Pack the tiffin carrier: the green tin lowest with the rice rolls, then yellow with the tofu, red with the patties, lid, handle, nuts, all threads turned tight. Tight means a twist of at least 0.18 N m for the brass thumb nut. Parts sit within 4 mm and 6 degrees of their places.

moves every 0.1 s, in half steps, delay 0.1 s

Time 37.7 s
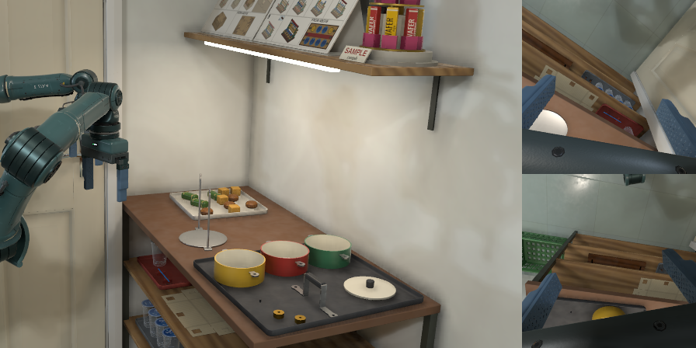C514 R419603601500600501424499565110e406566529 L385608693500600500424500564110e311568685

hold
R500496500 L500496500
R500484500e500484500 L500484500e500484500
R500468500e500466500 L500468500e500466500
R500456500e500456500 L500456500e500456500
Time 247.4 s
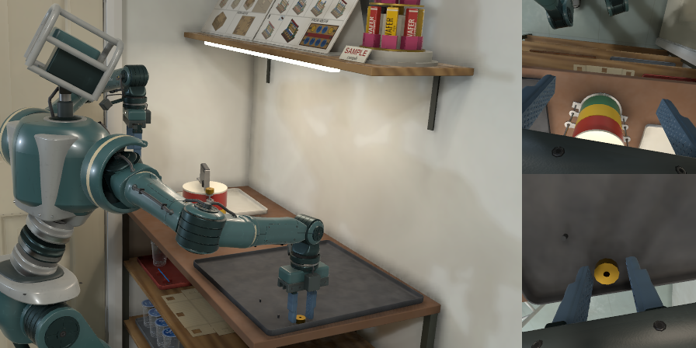C514 R534674598500600500587500549037e479603551 L416604705500600500465500594110e368567760

R500500500
R500500500500500500495
R500500500
R500500500500500500495
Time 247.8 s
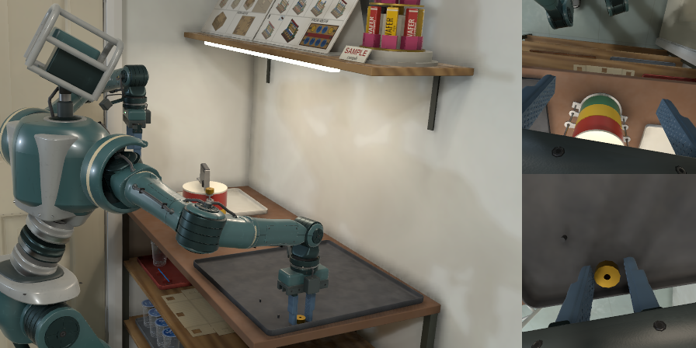C514 R534674598500600500587500549032e479603551 L416604705500600500465500594110e368567760

hold
R500500500500500500495
hold
R500500500500500500495
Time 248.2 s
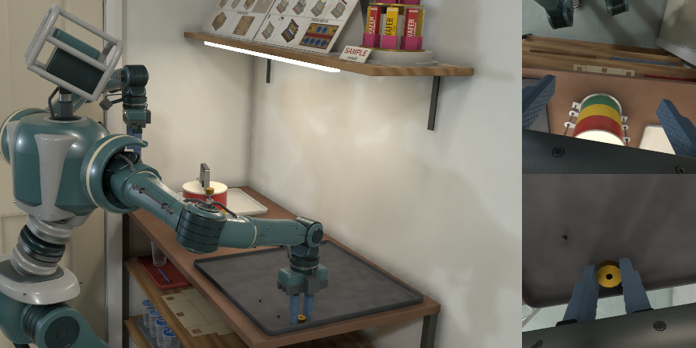C514 R534674598500600500587500549024e479603551 L416604705500600500465500594110e368567760

hold
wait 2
R500468502
R499434506500498500500
R491410518500492500500
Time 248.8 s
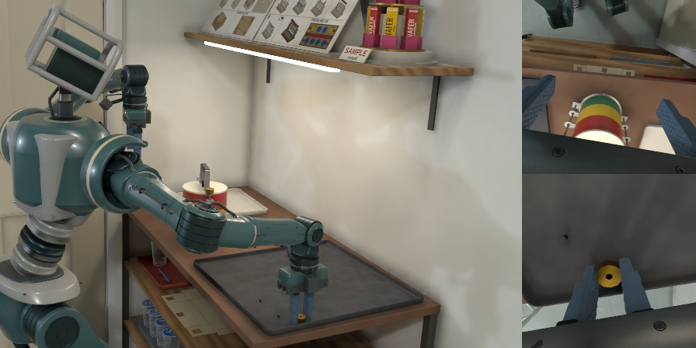C514 R534669599500600500587500549024e478603550 L416604705500600500465500594110e368567760

R483406535500486500500
R472418557500476500500
R461434575500468502500
R456452588500462502500
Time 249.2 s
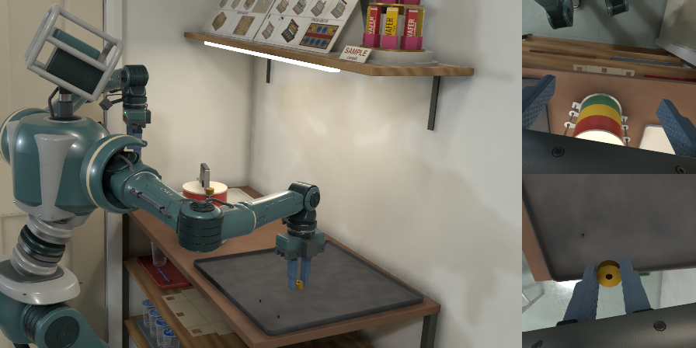C514 R529651608501600500579499561024e481600553 L416604705500600500465500594110e368567760

R454464594500458502500
R452470595500458500500
R450468597500458500500
R450468595501458502500
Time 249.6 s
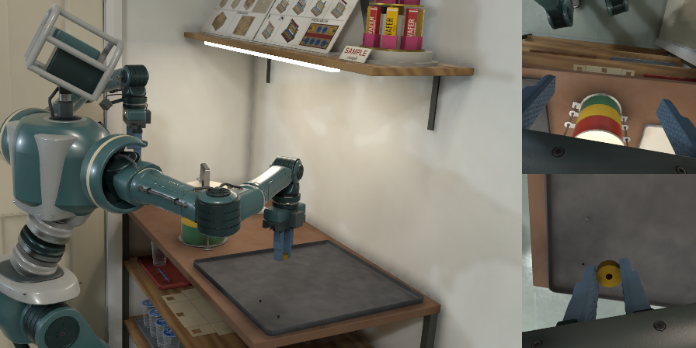C514 R519643628501600500557500582024e490594562 L416604705500600500465500594110e368567760

R452468595501458502500
R452470595500458500500e540454572
R452470595500458500500e536450579
R454468596502460500500e531452586
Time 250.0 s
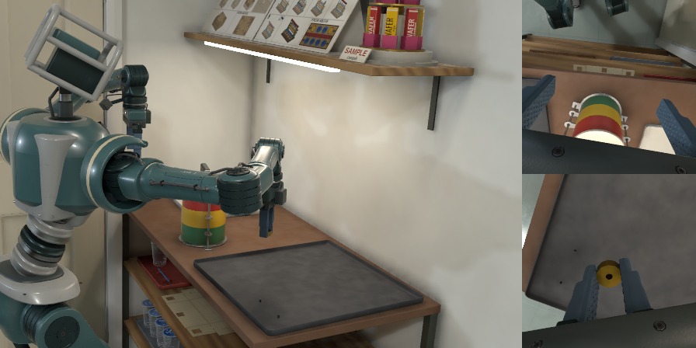C514 R509636649501600499528500596024e499584578 L416604705500600500465500594110e368567760

R454468594501460502500
R452468595500458500500
R450470597500458500500
R450470595500458500500
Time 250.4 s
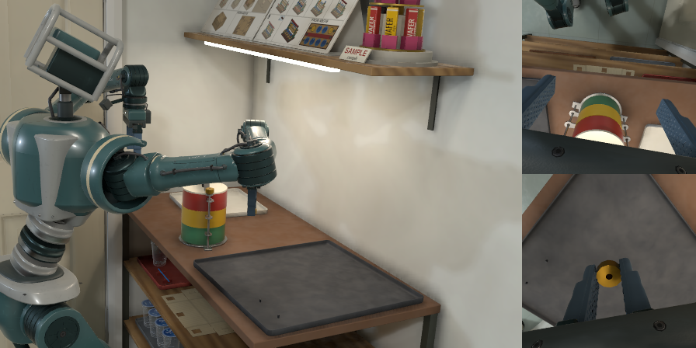C514 R499629669501600500498501600024e504576598 L416604705500600500465500594110e368567760

R452468595500458502500e499464598
R453468593501458502500e490468599
R452468595502458500500e484474599
R452468597500458500500e478478600
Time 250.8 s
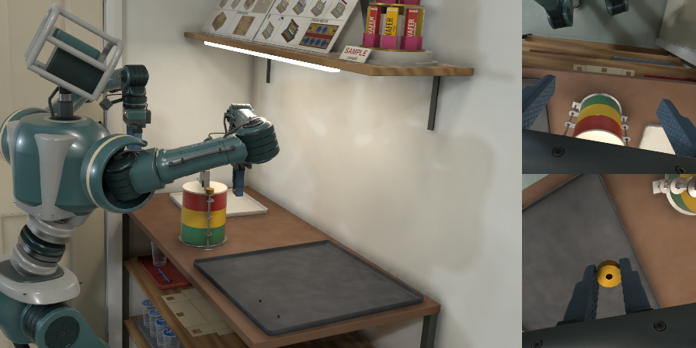C514 R489622690500600500467500594024e502569620 L416604705500600500465500594110e368567760

R452468595500458500500
R451468593500458500500
R452468595500458500500
R452470595500460500500
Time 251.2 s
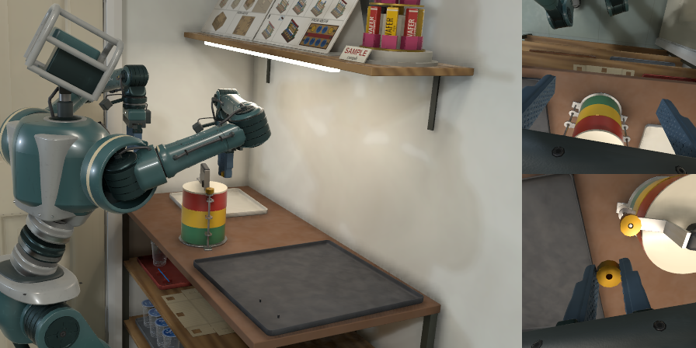C514 R479615710500600499439501579024e495566642 L416604705500600500465500594110e368567760

R452470595502460500500
R450468595502458500500
R453470593500458500500
R453476593500458500500
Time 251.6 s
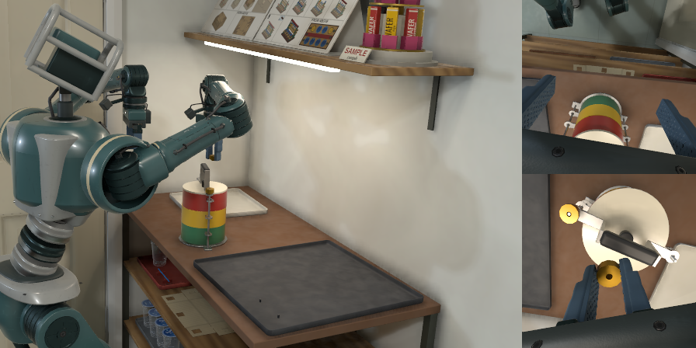C514 R469608731500600500418500557024e481566662 L416604705500600500465500594110e368567760

R456488588500462500500
R465516568500470500500
R479540544502480499500
R492552523502490499500
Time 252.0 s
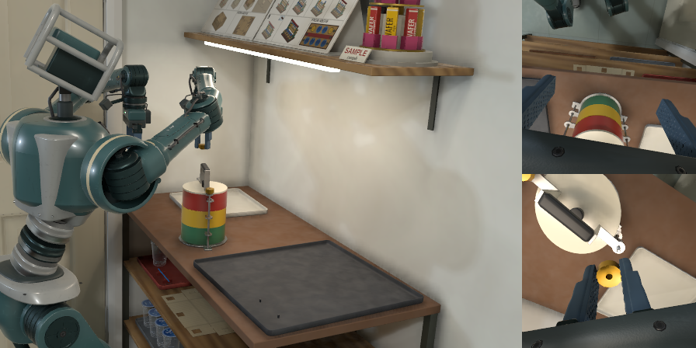C514 R460608748500600499406500534024e465570676 L416604705500600500465500594110e368567760

R498550510
R499530504
R500510500
hold
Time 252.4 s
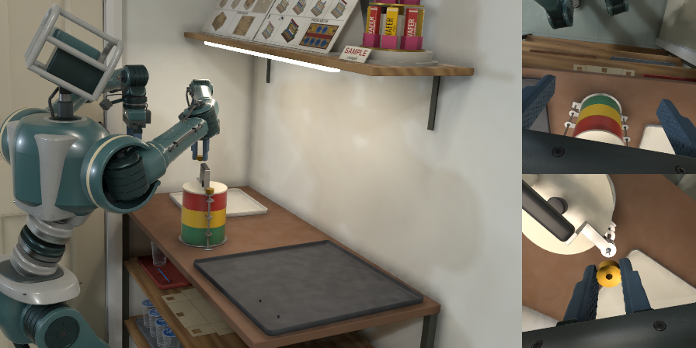C514 R459617750500600500405500532024e466574676 L416604705500600500465500594110e368567760

hold
R502520500
R504538501500498502500
R504544499
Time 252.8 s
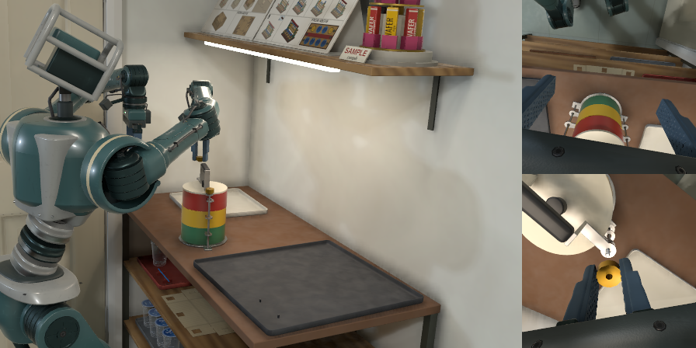C514 R460620750500600500405500532024e467576676 L416604705500600500465500594110e368567760

R502536499
R500522500
R500508500
hold
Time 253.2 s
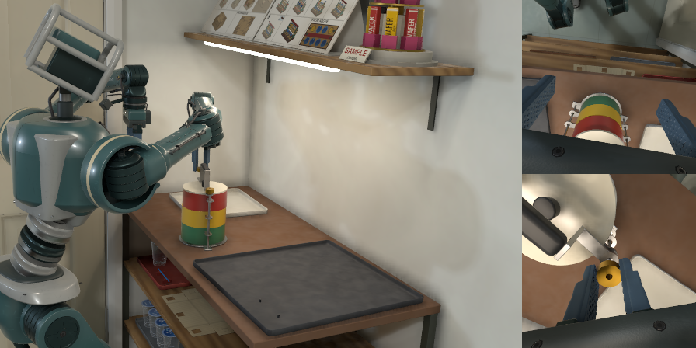C514 R460626750500600500405500531024e468578676 L416604705500600500465500594110e368567760

hold
hold
R500504502500502500500
R500508502
R500510500
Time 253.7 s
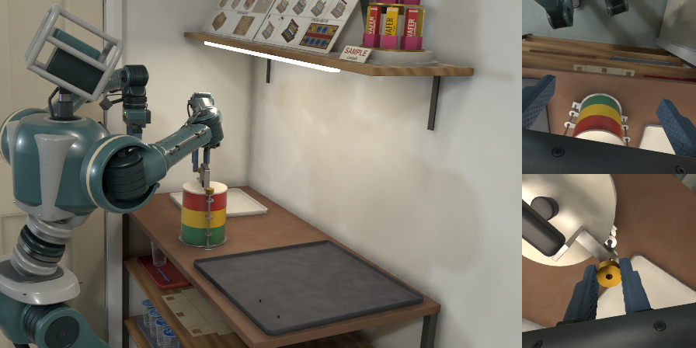C514 R460627750500600500405500532024e468578676 L416604705500600500465500594110e368567760

R500510500
R500514500
R500510500
R500510500
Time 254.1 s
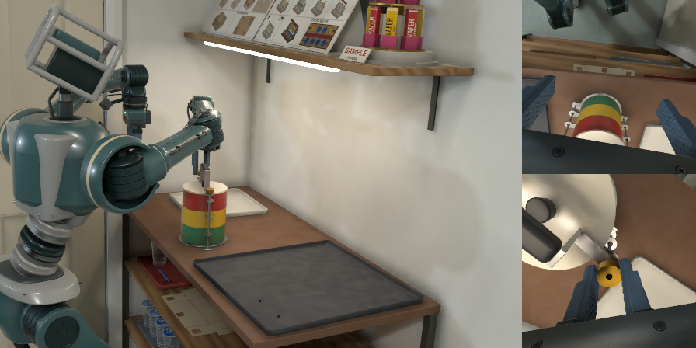C514 R460629750500600500405500532024e469579676 L416604705500600500465500594110e368567760

R500510502e499496498
R500500500e500500500
hold
hold
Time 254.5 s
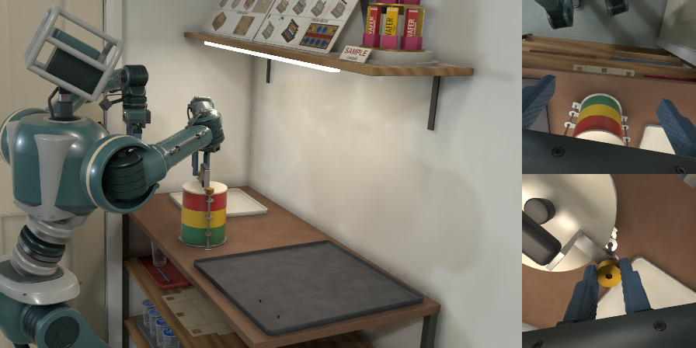C514 R460629750500600500405500532024e469580676 L416604705500600500465500594110e368567760

hold
R500500502
hold
R500500502500506498490
R500500502502542499500
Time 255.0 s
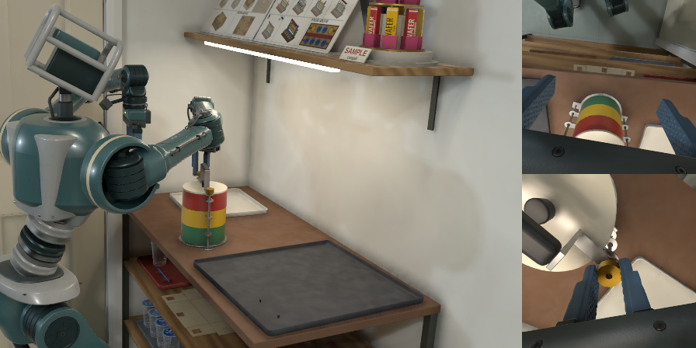C514 R460629750500600500406500533024e469580676 L416604705500600500465500594110e368567760

R500500502502584499500
R500500502502606499500
R499500504502610499500
R499500504503614497500
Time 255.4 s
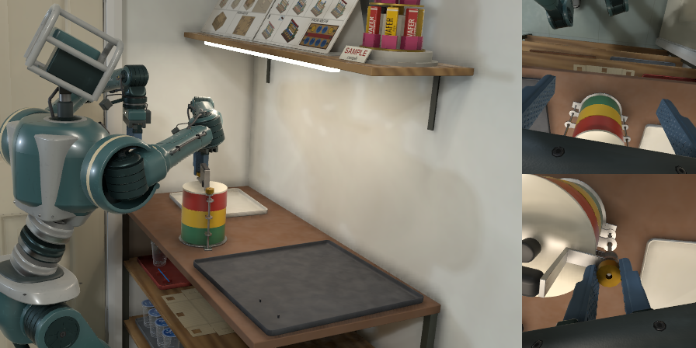C514 R460629750499600500450500586023e469579676 L416604705500600500465500594110e368567760

R499500504503612497500
R499500504502610499500
R501500504502612499500
R501500502503614497500
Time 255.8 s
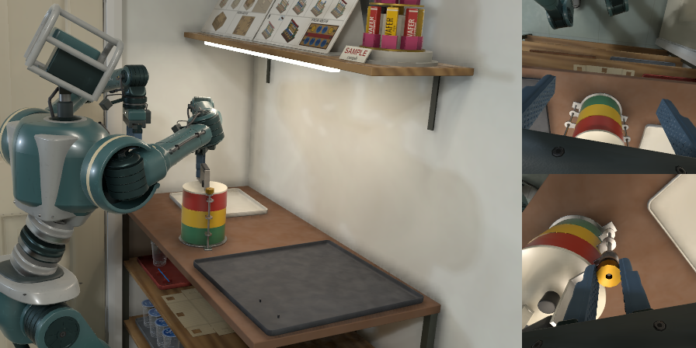C514 R460629750499600500530501595023e468578676 L416604705500600500465500594110e368567760

R501500502503612497500e496486499
R501500502502612499500
R501502502503612497500
R501502502503612497500
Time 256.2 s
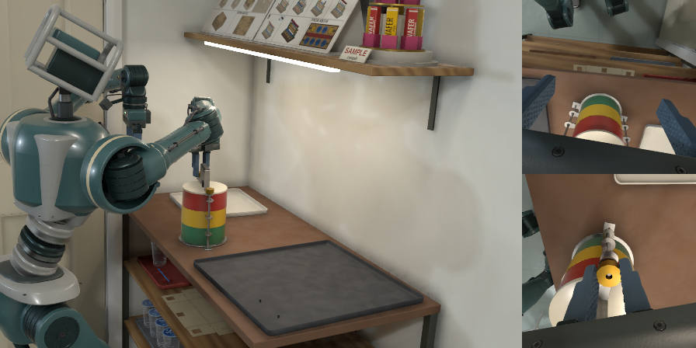C514 R460629750499600500591501543023e468576676 L416604705500600500465500594110e368567760

R501502502503612497500
R501502502503612497500
R502502500503612497500
R502502500501612496500
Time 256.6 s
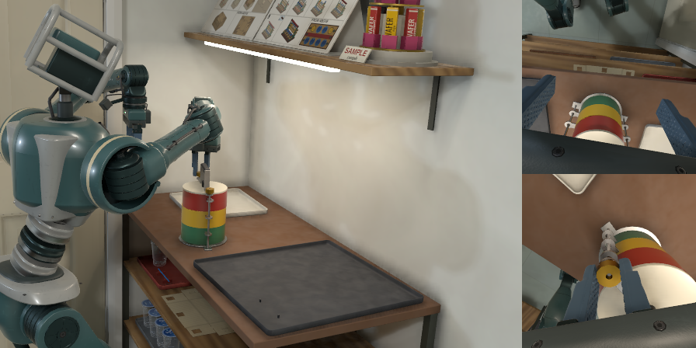C514 R460629750499600500592501462023e467575676 L416604705500600500465500594110e368567760

R502502500501612496500
R502502500501612496500e493484496
R502502500500612498500
R502502499501612496500
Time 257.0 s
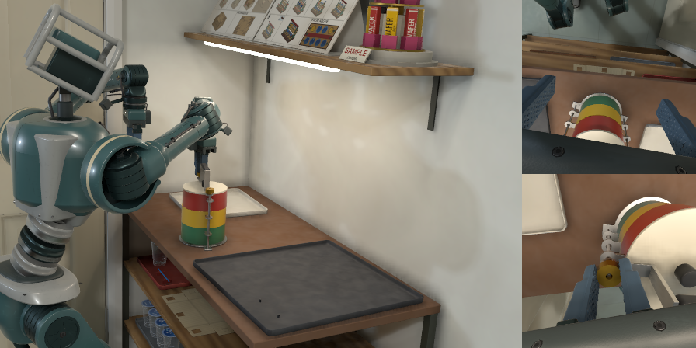C514 R460629750499600500534500406023e466572676 L416604705500600500465500594110e368567760

R502502499501610496500
R502502499500612498500
R500502498500614498500
R500502498501612496500
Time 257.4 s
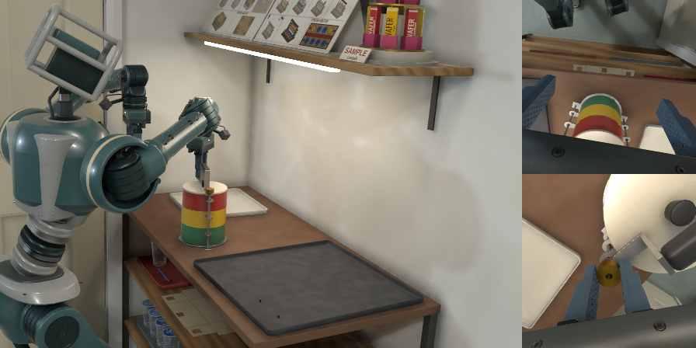C514 R460629750499600500454500411023e465570676 L416604705500600500465500594110e368567760

R500502498501606496510
R500502500500570498500
R500502500500528498500
hold
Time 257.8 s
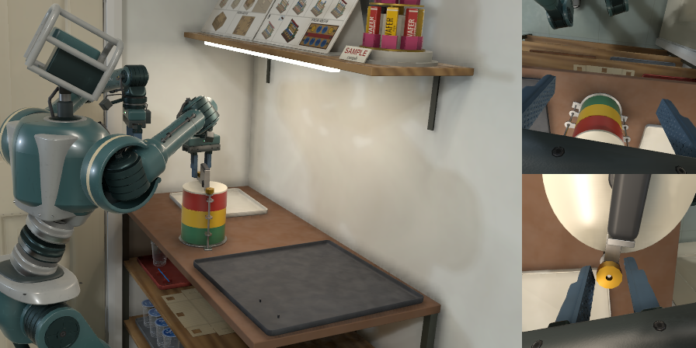C514 R460630750500600500416500446033e464569676 L416604705500600500465500594110e368567760

R500500500500494500500
R500500500500460502500
R502500500500420502500
R502500500500398502500
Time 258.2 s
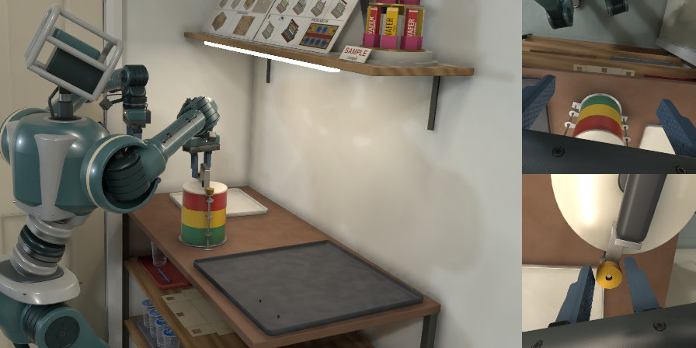C514 R461630750500600500435500424033e465570676 L416604705500600500465500594110e368567760

R500500500500394502500
R500500502498394500500
R500500502498394500500
R500500502500394502500
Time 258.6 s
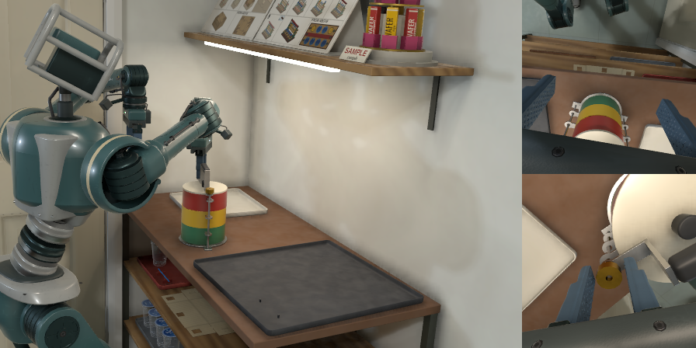C514 R461630750500600500508500400033e466572676 L416604705500600500465500594110e368567760

R500498500500392502500e504502499
R500500500498392501500
R500500502498394500500
R500500502500394502500
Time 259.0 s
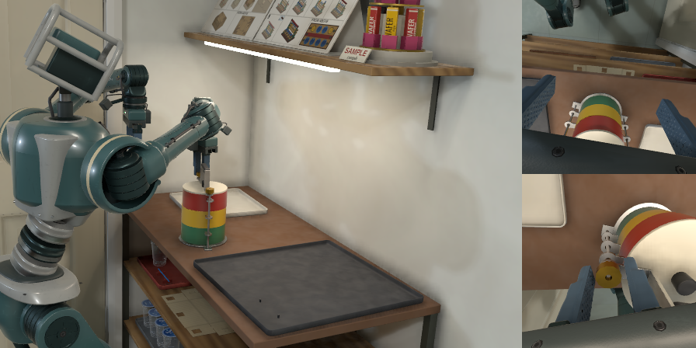C514 R461630750500600500576500435033e467574676 L416604705500600500465500594110e368567760

R500500500500394502500
R500500500498394500500
R498500501498394500500
R498500501498394501500
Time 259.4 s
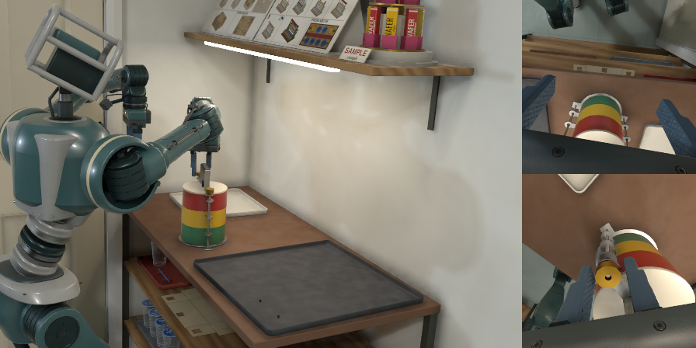C514 R460630750501600500600499508033e467576676 L416604705500600500465500594110e368567760

R500500500500394502500
R500500500500394502500
R500500500498394501500
R498500500498392501500
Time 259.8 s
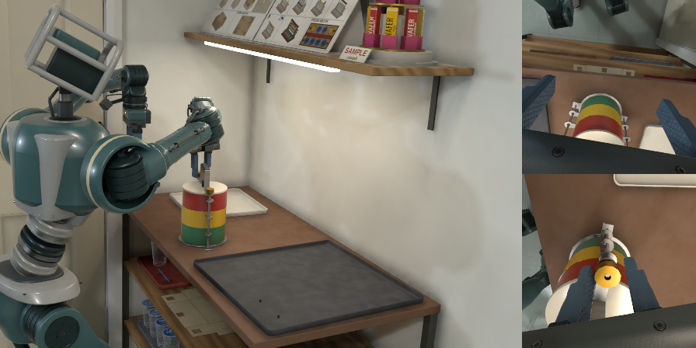C514 R460630750500600500564500577033e468577676 L416604705500600500465500594110e368567760

R498500500500394502500
R500500500500394500500
R498500500498392500500
R498500500498392500500
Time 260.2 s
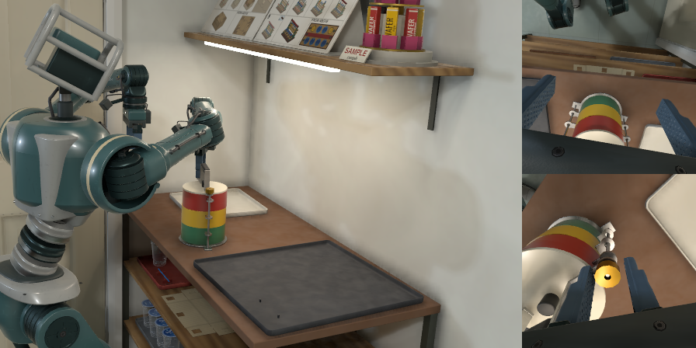C514 R460630750500600500490500600033e469579676 L416604705500600500465500594110e368567760

R500500500498394501500
R502500499498394501500
R500500498498394501500
R500500500500394502500
